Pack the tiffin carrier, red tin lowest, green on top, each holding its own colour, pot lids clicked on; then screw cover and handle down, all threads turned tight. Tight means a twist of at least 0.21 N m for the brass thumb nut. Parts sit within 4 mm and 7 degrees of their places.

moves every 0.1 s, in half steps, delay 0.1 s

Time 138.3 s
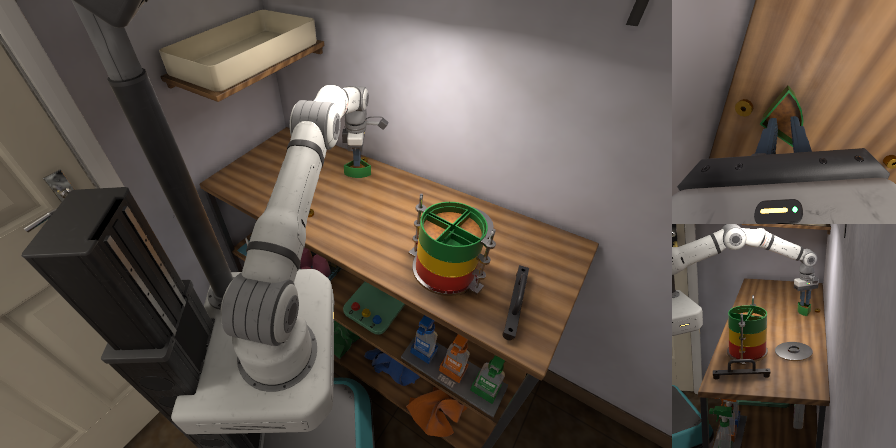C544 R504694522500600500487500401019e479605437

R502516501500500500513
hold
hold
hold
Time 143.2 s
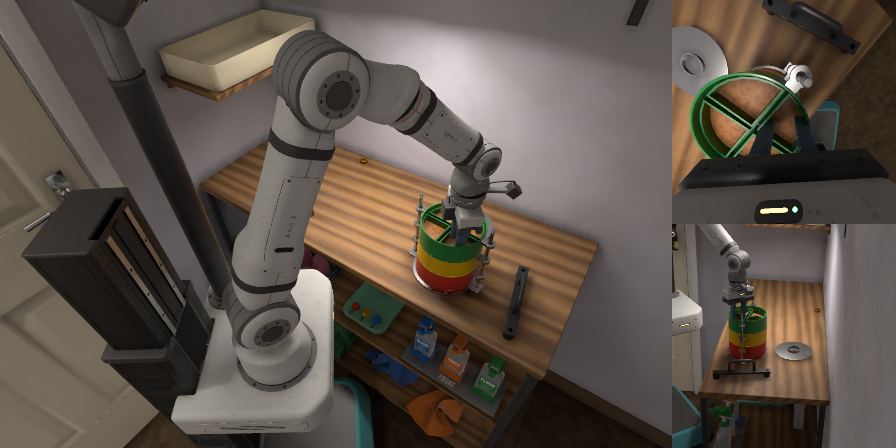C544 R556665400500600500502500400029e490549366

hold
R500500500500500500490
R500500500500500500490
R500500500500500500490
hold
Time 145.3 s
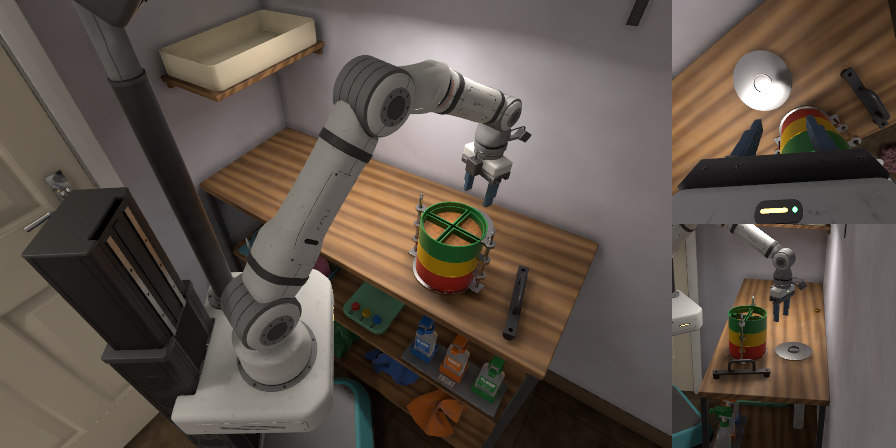C544 R577665437500600499544499410062e507565386

R512600564503488499500
R506596551501492498500
R502580536500494500500
R502560520
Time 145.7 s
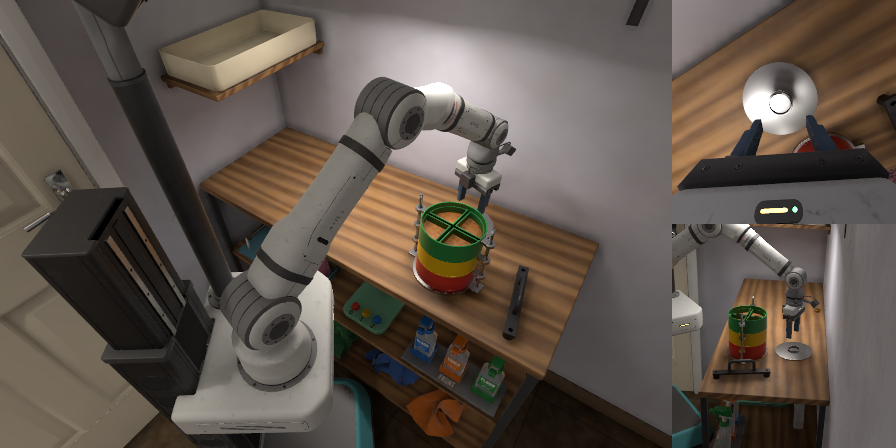C544 R579686450500600499551499414062e516581399

R500540509
R499522502
R500512500
hold
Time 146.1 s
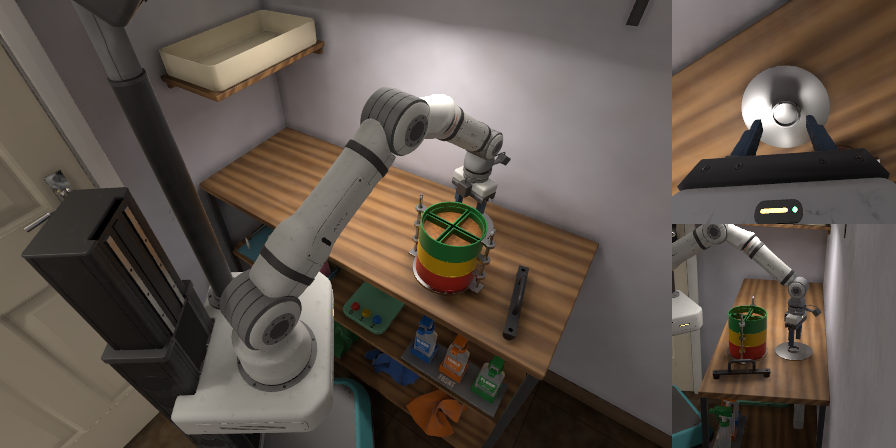C544 R579692451500600499551500414062e517585401

hold
hold
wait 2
R501512498
R501524498
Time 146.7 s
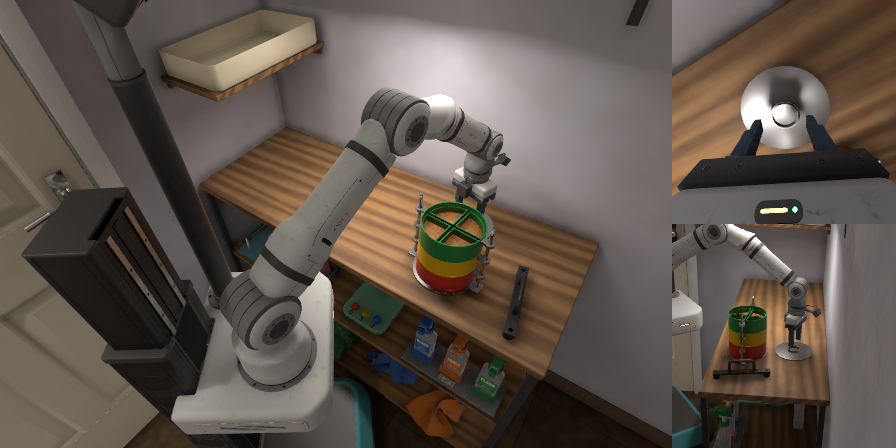C544 R579693451500600499551500414062e518585401

R503534499
R503532499
R501526498
R500516500501500498476
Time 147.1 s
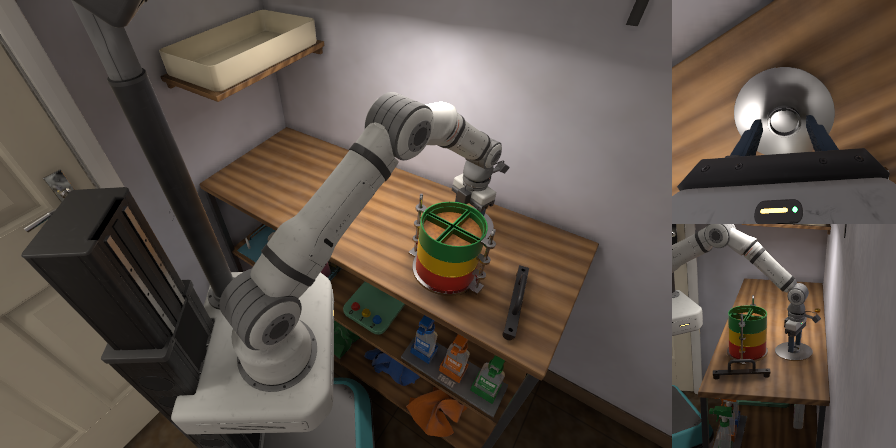C544 R579699451499600499551500414062e520588402

hold
hold
hold
hold
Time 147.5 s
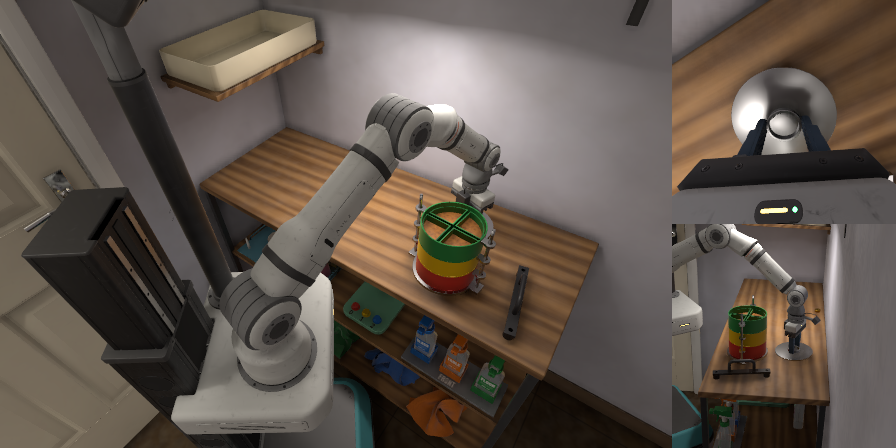C544 R579700451500600500551500414049e520589402

hold
R498496499
R498482499
R500462500
R501430498500498500500
R503404497500496500500
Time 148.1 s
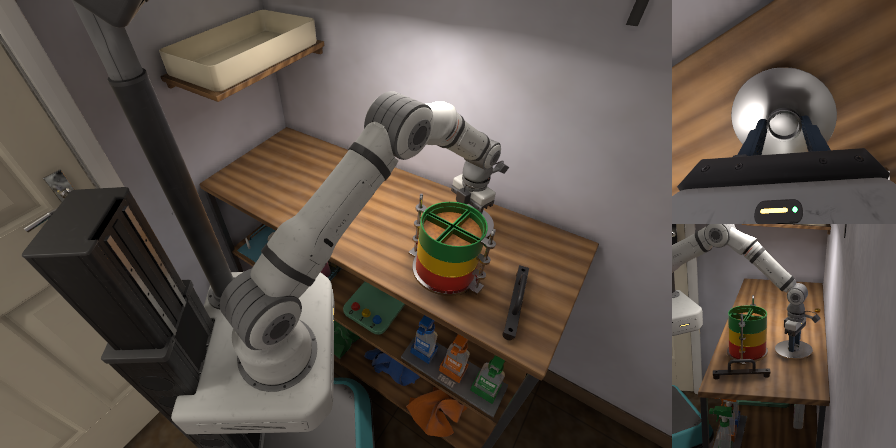C544 R579695451500600500551500414049e518585401

R505382493500492500500
R504374491500490500500
R501374483500490500500
R496380474499490502500
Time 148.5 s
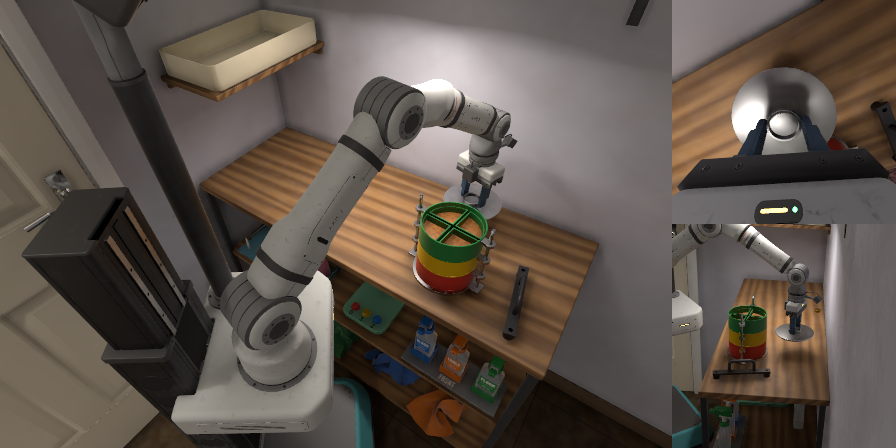C544 R580672449500600500556500417049e512575395

R489400465499488502500
R482422457500488500500
R469446441500488500500
R458462425500490500500
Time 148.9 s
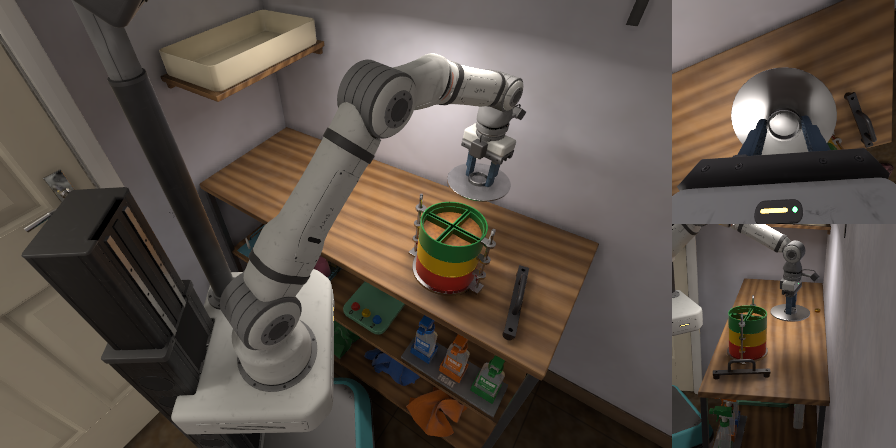C544 R578653442500600500562500422049e505564386

R446480409500490500500
R436490401500488500500
R431500403499488502500
R434504415499490502500
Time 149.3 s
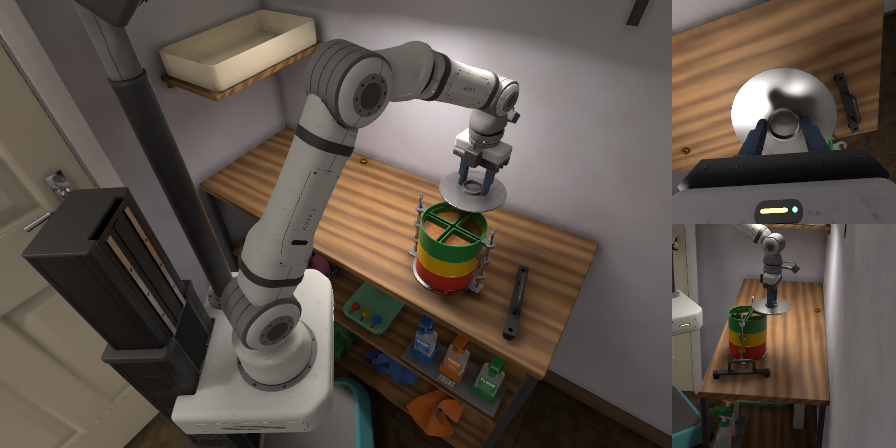C544 R568649426500600500568500426049e496555376

R449508437
R464506458498496499500
R478506475
R488506488
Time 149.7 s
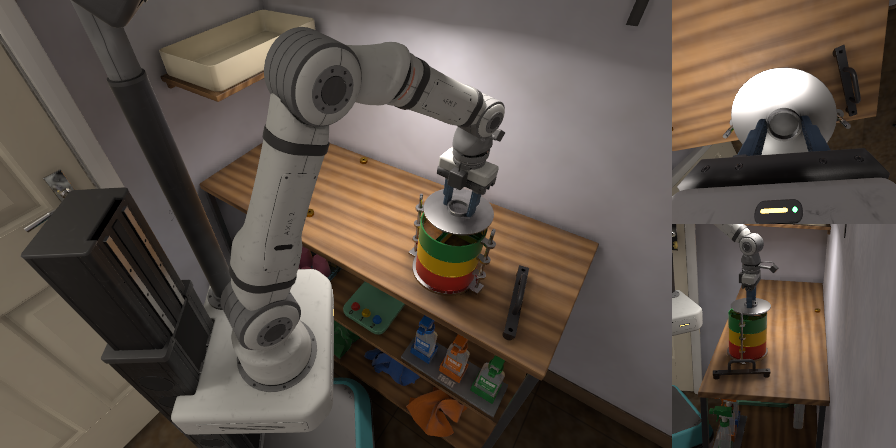C544 R556651411500600500572500430049e486548367

R496502494
hold
R500498500
hold
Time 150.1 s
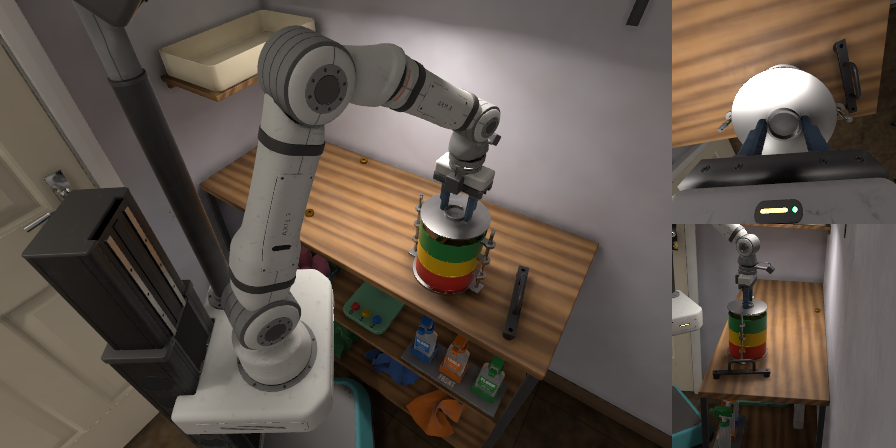C544 R556651410500600500572500430049e485548367

R499500502
R500508500
R502518501
R502524501
R500524500
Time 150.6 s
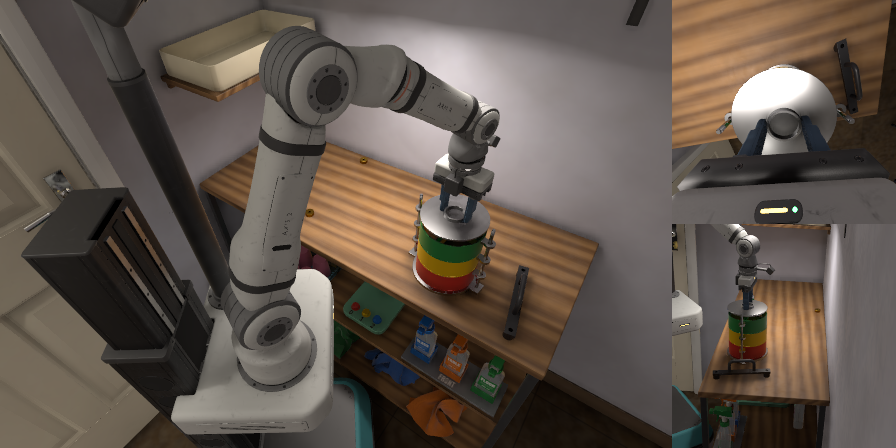C544 R556654410500600500572500430049e487549368

R500518500
R500512500
hold
hold
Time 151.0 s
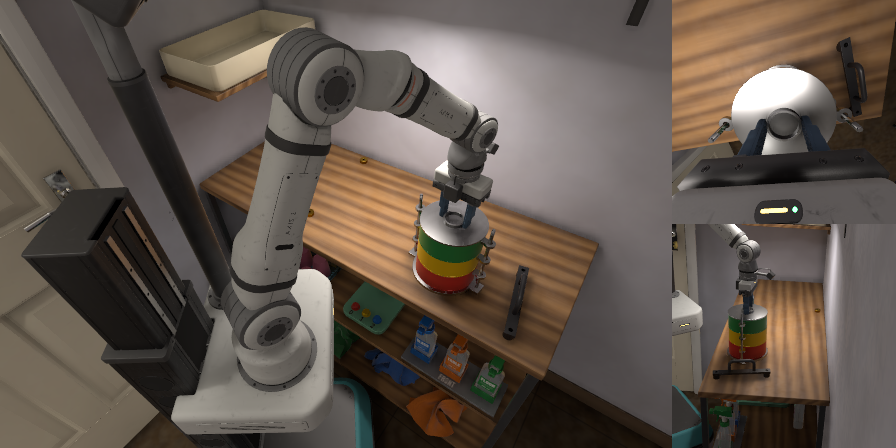C544 R556657410500600500572500430049e488549369

R500500500
hold
R500500500500500500511
hold
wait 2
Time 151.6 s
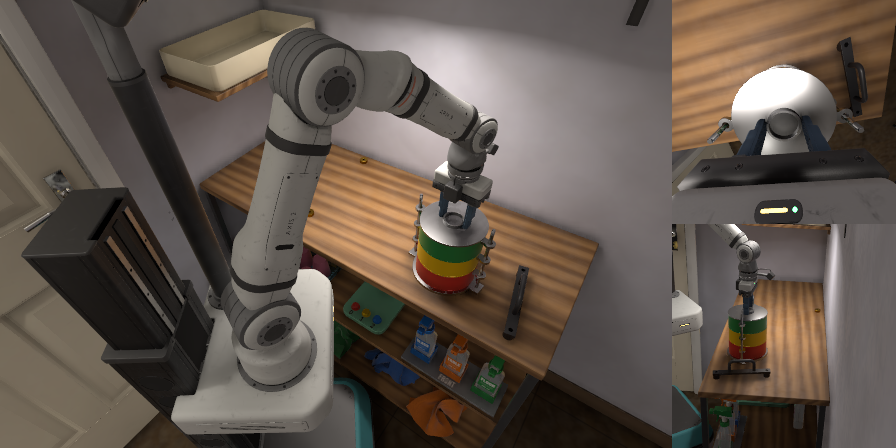C544 R556657410500600500572500430060e488549369

R500498500
R500484500
R502470501
R510466498500498500500
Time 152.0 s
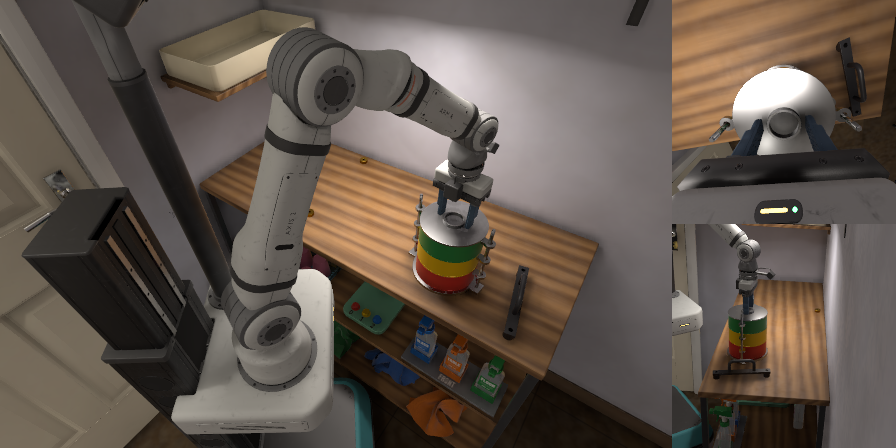C544 R556654410500600500572500430060e487549368

R523474492500496500477
R551486483500490500500
R577494474500486500500
R598502460500484500500
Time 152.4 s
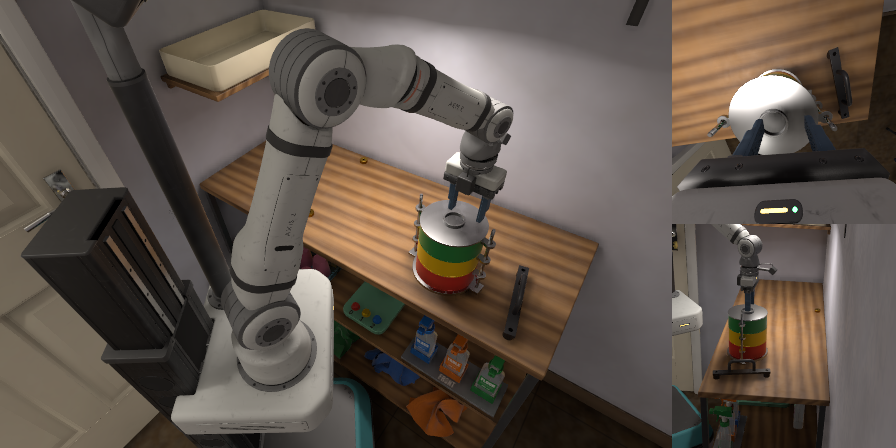C544 R565651407500600500576500435049e492551368

R606512446500484500500
R594526438500486500500
R577542438500486500500
R559562440501486498500
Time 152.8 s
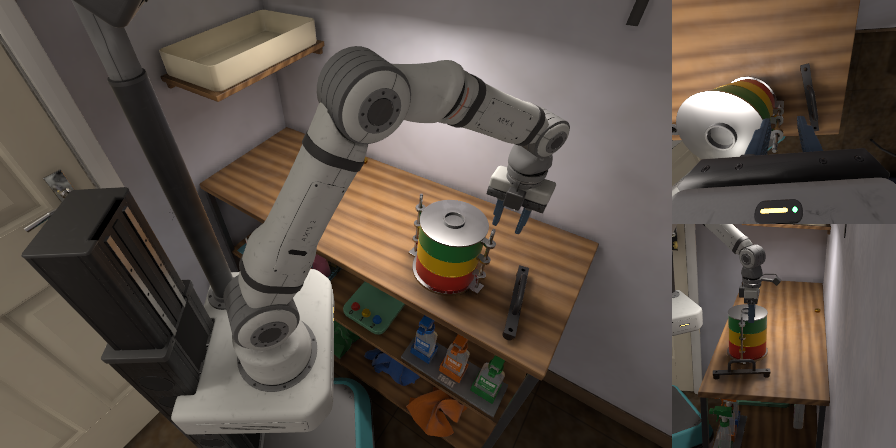C544 R584656396499600500582501443037e505557367

R545580441501484498500
R530592445498484499500
R520594454498486499500
R509580469
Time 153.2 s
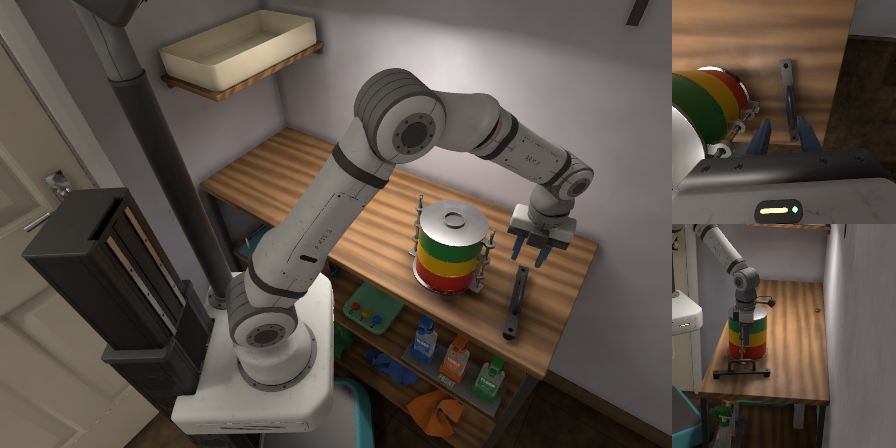C544 R592673385499600500588500453037e516564365

R503558484501496498500
R501534494
R501518498
R500508500
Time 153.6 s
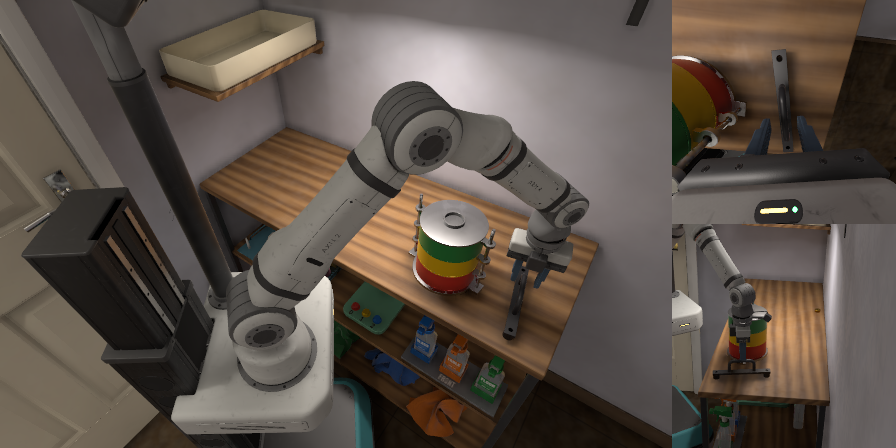C544 R592682382500600500589500454037e520567364

hold
hold
hold
R499514497
R497530497500498500500
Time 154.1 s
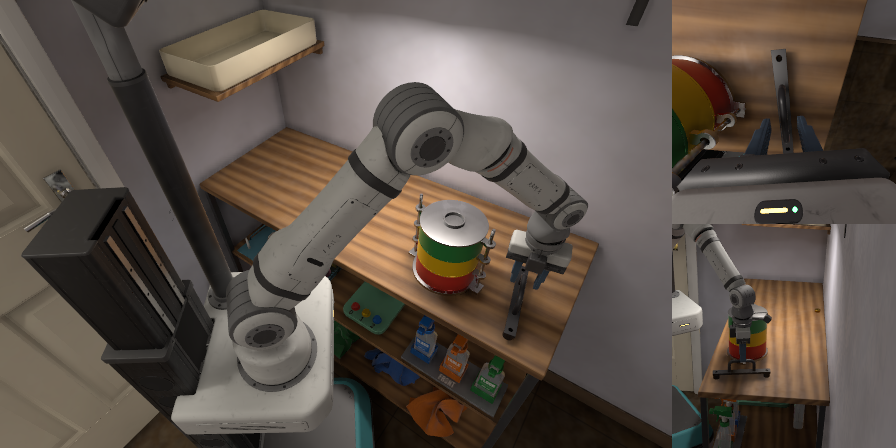C544 R592683383500600500589500454037e520567364

R497546497
R499552497
R500552500
R500544500
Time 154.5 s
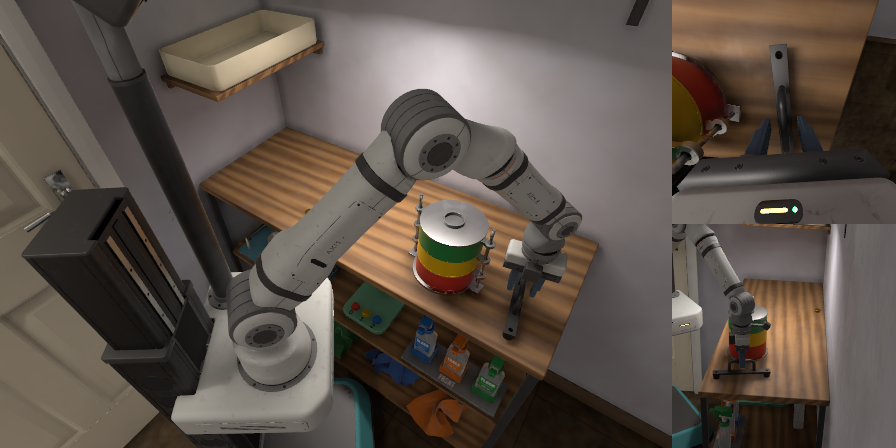C544 R592691382500600500589500455037e523571365

R500530500
R500518500500500500475
R500508500
hold
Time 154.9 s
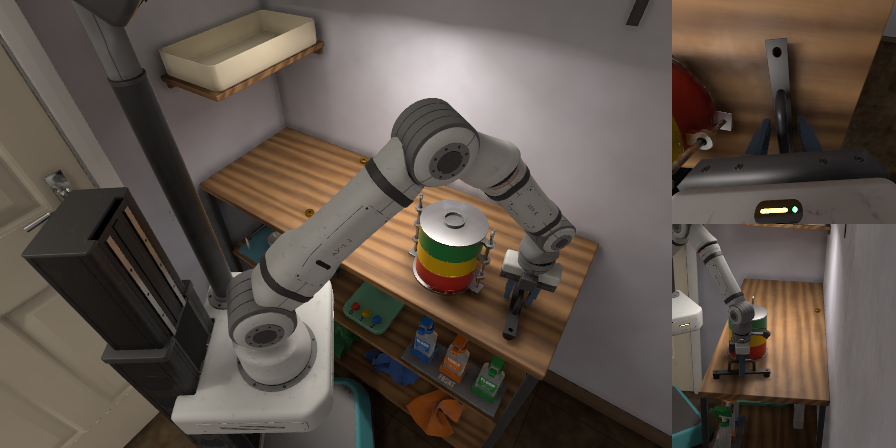C544 R592698382500600500589500455031e527574366

hold
hold
hold
R500496500
R500482500
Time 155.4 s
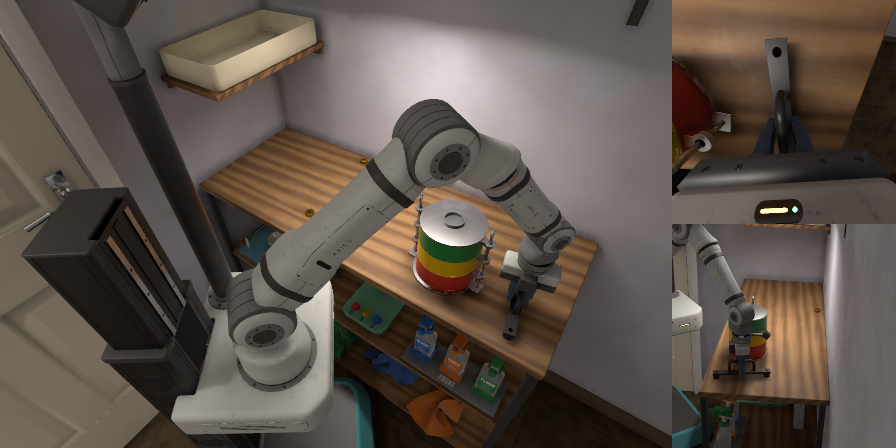C544 R592698382500600500589500455023e527574366

R499464502
R499436508500492500500
R498414519500482500500
R495398531500472500500
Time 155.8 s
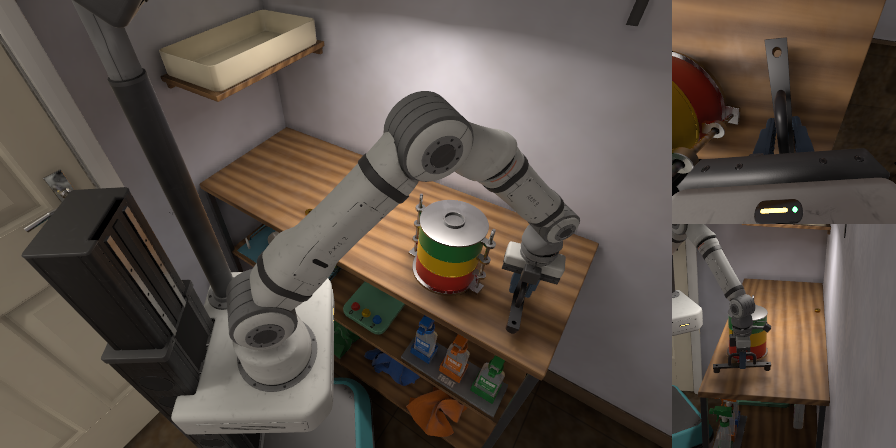C544 R592687384500600500592500460023e521569365

R491394540500464500500
R486394546500456500500
R483398549500452500500
R475404552500450500500
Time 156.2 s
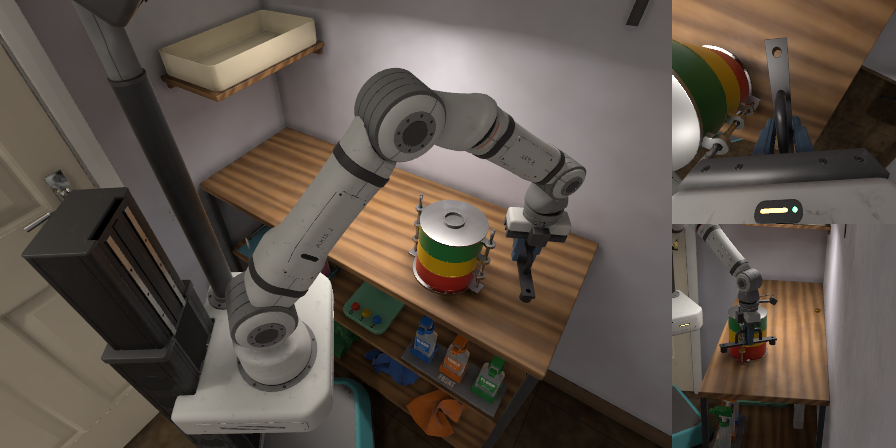C544 R590668391500600500599500484023e514563366

R465410555500448500500
R455420554500446500500
R445430552500442500500
R435444550499440502500
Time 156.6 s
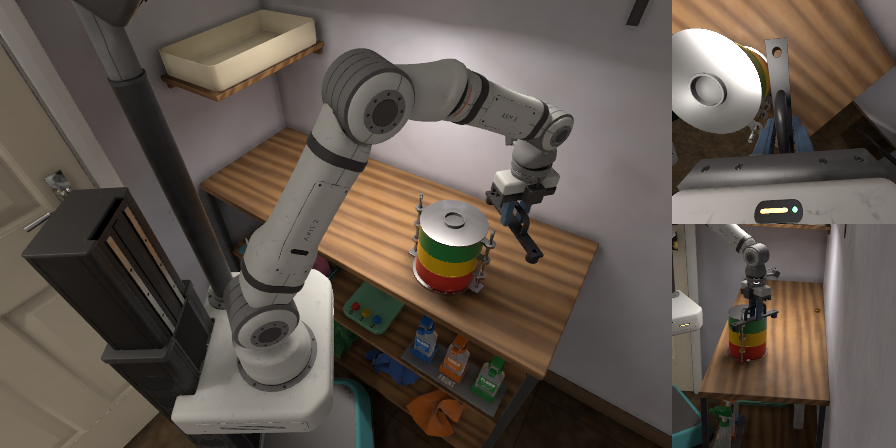C544 R582650402501600499598499522023e504557368

R426456546501440503500
R423470541502444501500
R427480532500450500500
R442490523500464500500
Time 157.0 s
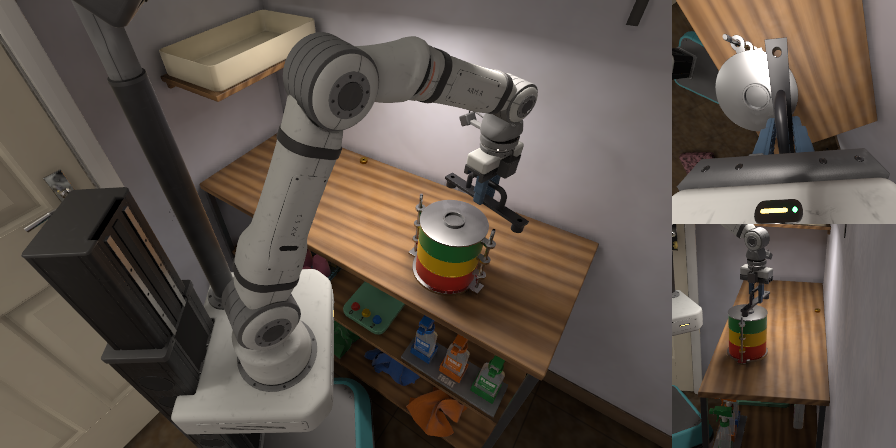C544 R568642411500600500581500559023e493551368

R460496517500476500500
R476500509502486501500
R487504505500492500500
hold
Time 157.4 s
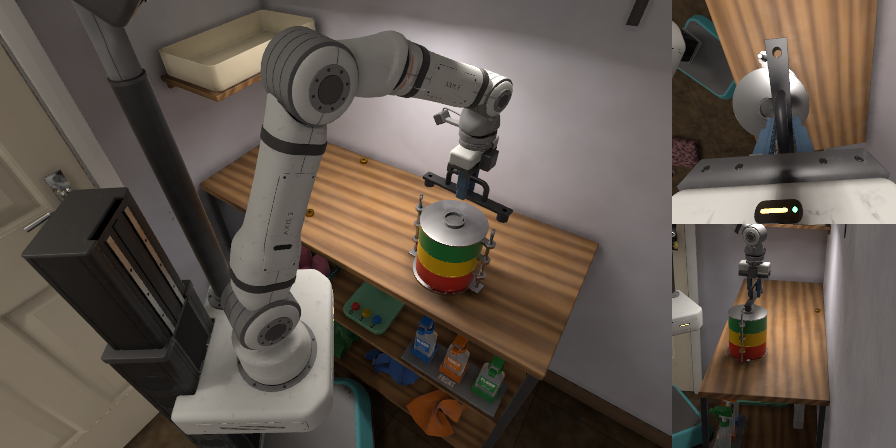C544 R560642415501600500570500572023e486548368

hold
hold
hold
R491500490
R482502481
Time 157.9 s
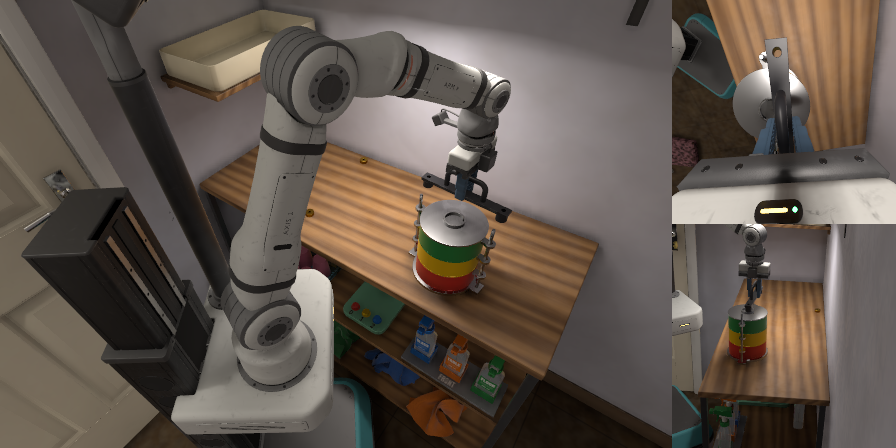C544 R559642414501600500569500572023e486548368

R477504477
R482508481
R490512489
R496512494
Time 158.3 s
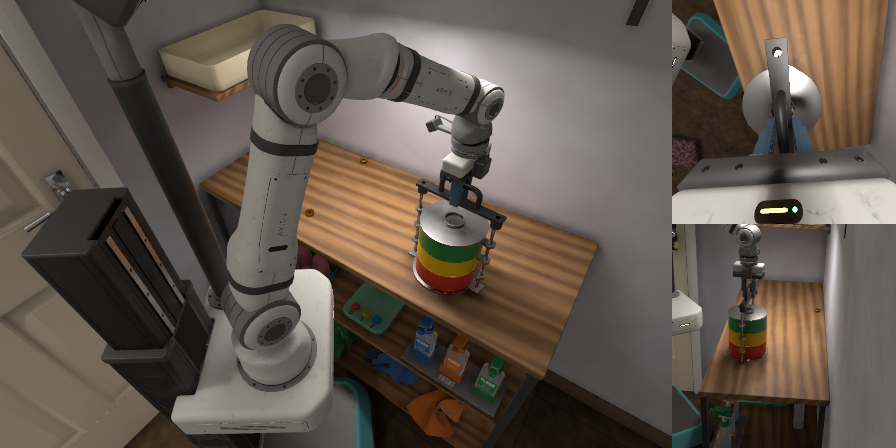C544 R556644410501600500570500572023e483547365

R498512499
R500510500
R500506500
hold
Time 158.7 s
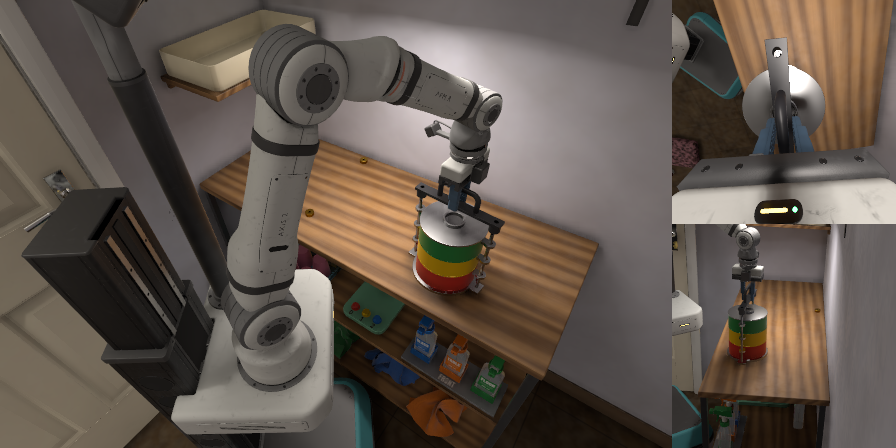C544 R555646410501600500570500572023e483547366

hold
hold
R500514500
R500528500
R500538500
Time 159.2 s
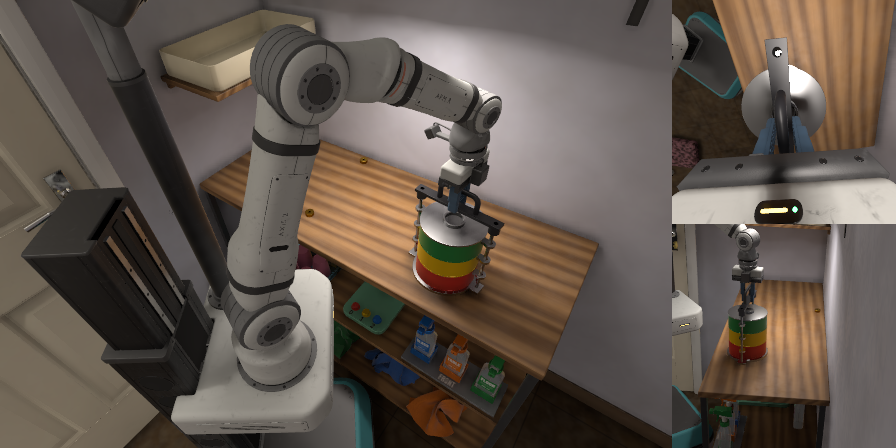C544 R555649410501600500570500572023e484548366

R500538500
R500528500
R500518500500500500513
hold
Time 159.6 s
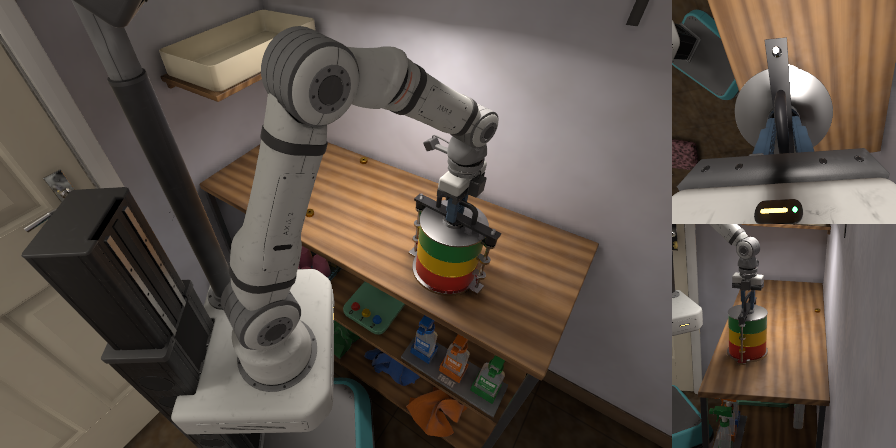C544 R555654410500600500569500572023e486549367

R500502500
hold
R500496500
R500482500
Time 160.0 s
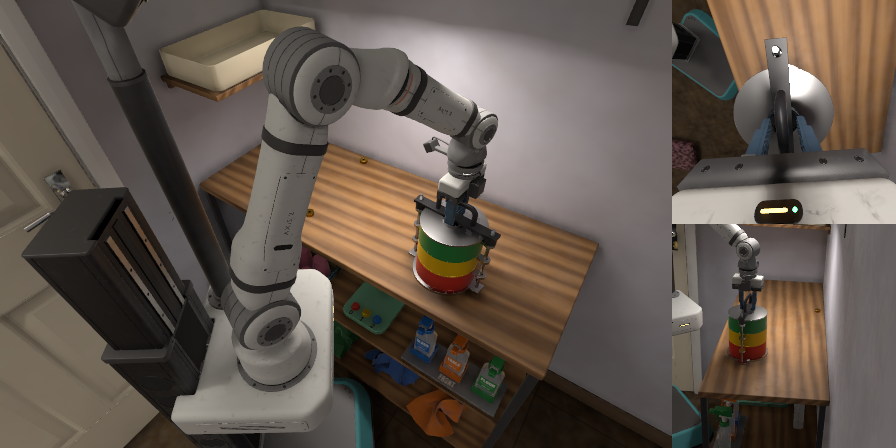C544 R556655410500600500569500572036e487549368

R500464500
R498442499
R498430499
R497432501
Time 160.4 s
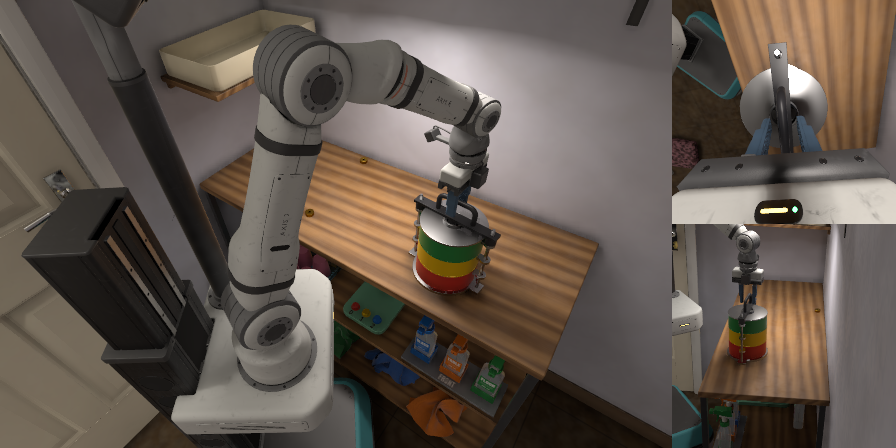C544 R555646410501600500570500572036e484548366

R496448505500498500504
R482468516499496502500
R464484528499492502500
R440500548500488500500
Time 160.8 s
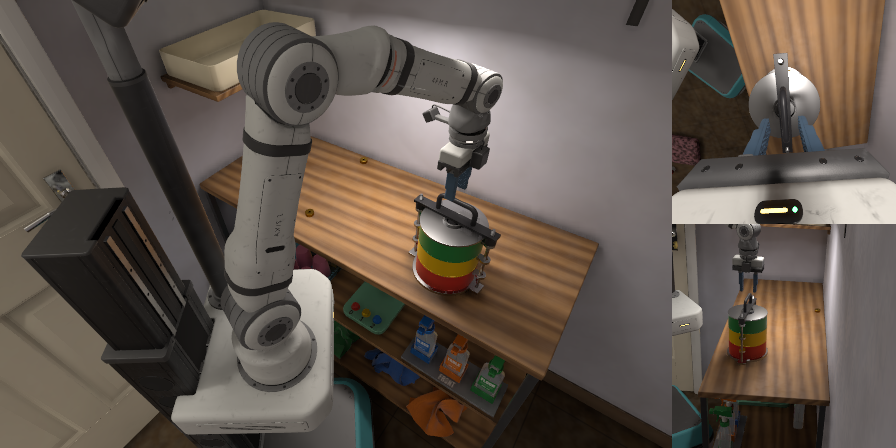C544 R552637413500600499567500574040e479546364

R420512564500486500500
R406526571500484500500
R404536572502484501500
R400546570502484501500
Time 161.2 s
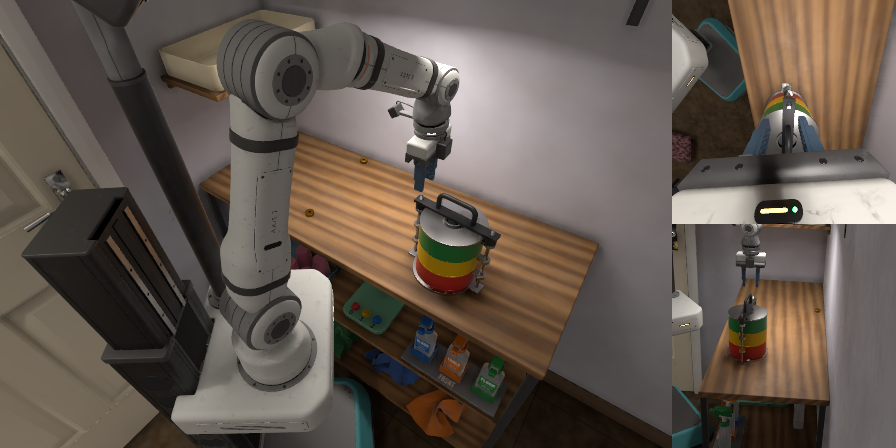C544 R537640425501600499560500580040e475545366

R401552568502484501500
R400556566499484502500
R401558564499484502500
R403560563502484501500
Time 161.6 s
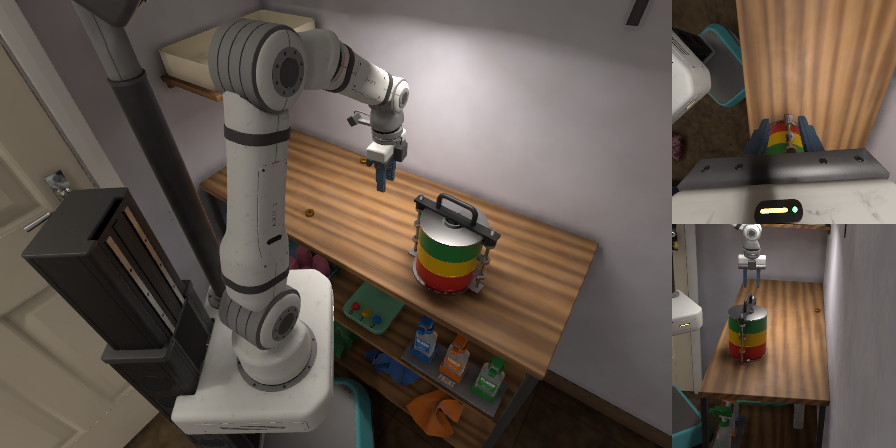C544 R514652440500600499550501587040e470546373

R403564563502484501500
R404564561502486501500
R404568561499486502500
R404568561500484500500
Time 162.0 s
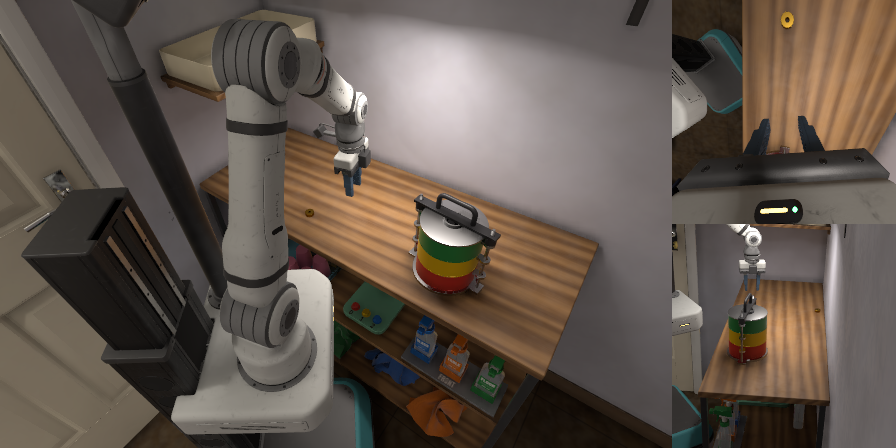C544 R494665453501600499540500592040e468549384

R406568562502484501500
R407570560502486501500
R410574557501486503500
R418574554502486501500
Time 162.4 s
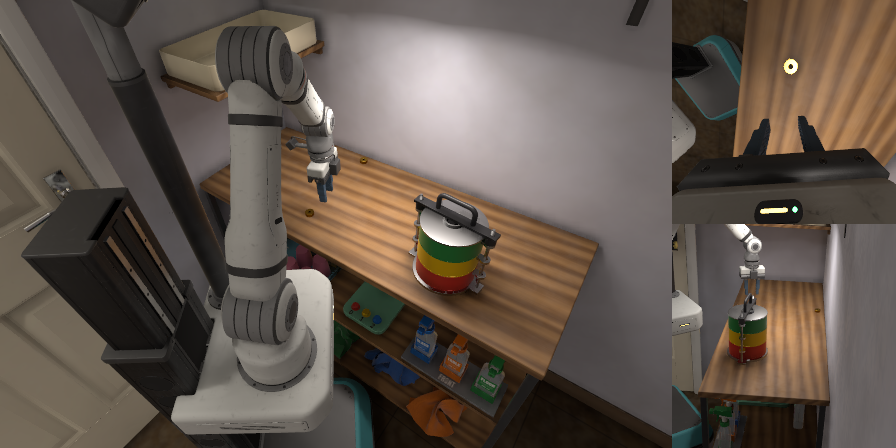C544 R477678463501600499531500595040e464554395

R430570546502490501500
R452558531500494500500
R471546518499496502500
R488530508
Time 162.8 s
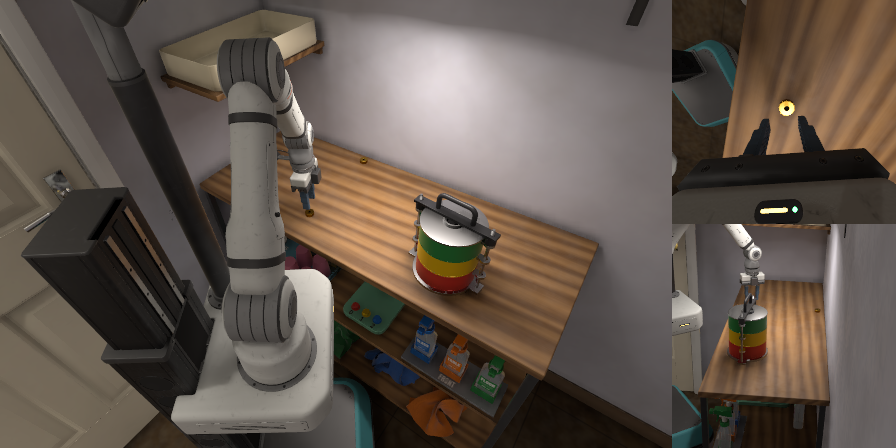C544 R464692471501600499525501597040e459563410

R497520503502498501500
hold
R500502500
hold
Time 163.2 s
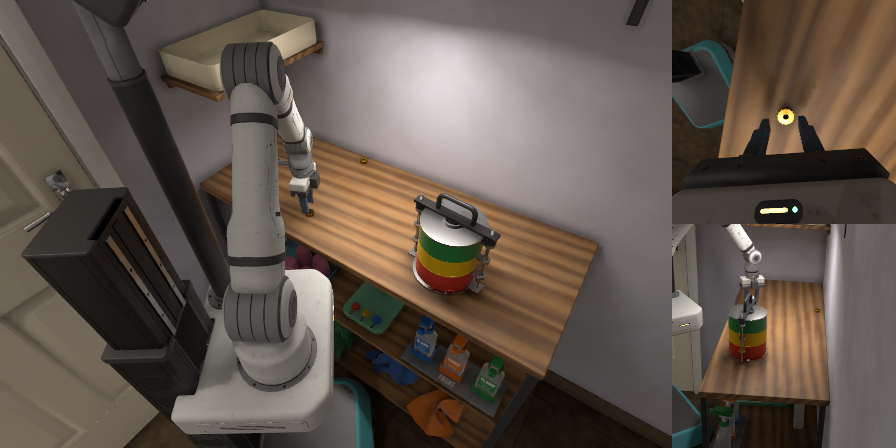C544 R463694472500600500524500597040e459565411

hold
R501512503
R503526503
R503534503
R502532501
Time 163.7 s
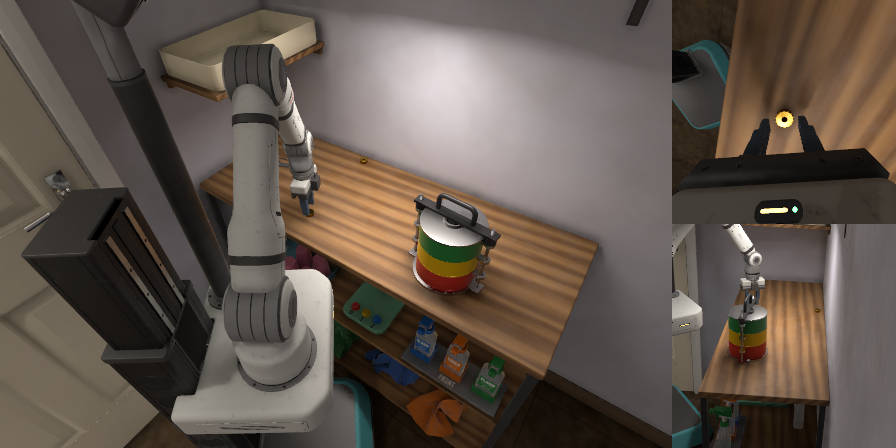C544 R464699472500600500524500597040e459567414

R500524500
R500516500500500500473
R500506500
hold
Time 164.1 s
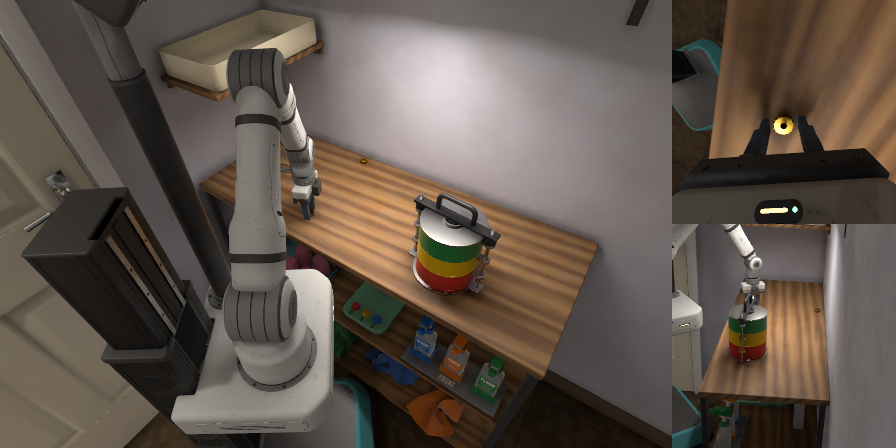C544 R464702472500600500524500597035e459569416

hold
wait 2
R500498500
R501484498
R504468495
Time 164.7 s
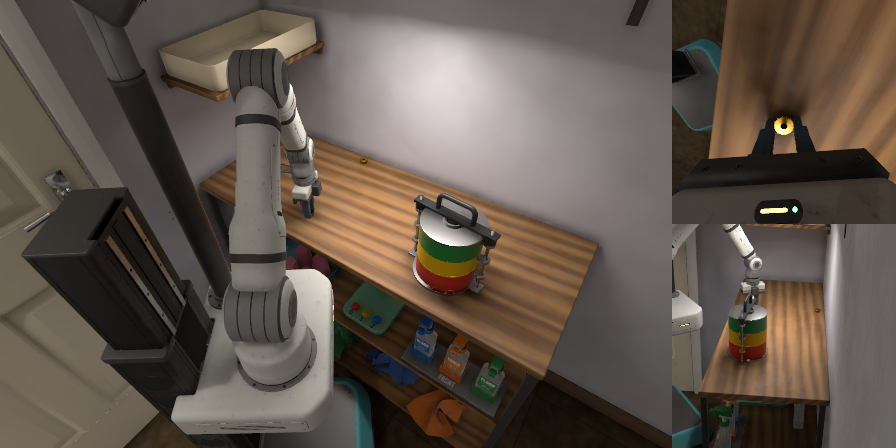C544 R464702472500600500524500597025e459568416

R519450486500496500500
R538440477500492500500
R562430463500488500500
R580426452500484500500
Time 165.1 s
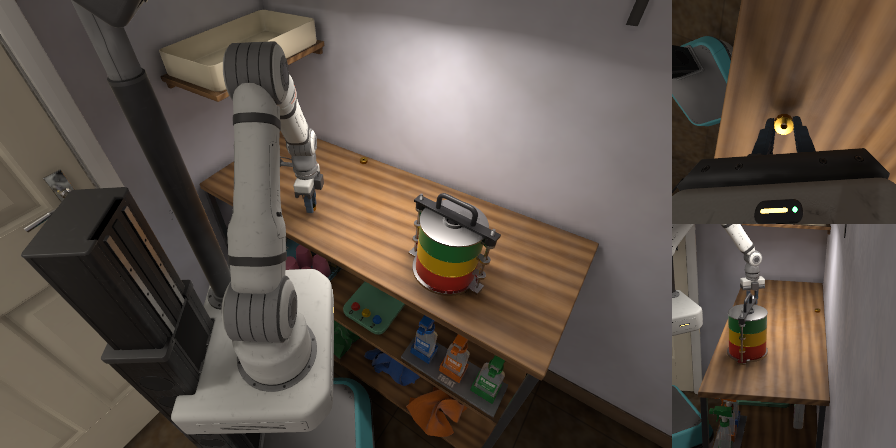C544 R469692469500600500520500598025e462561407

R590426443500482500500
R593428442500482500500
R593430442498482499500
R595432441498482499500
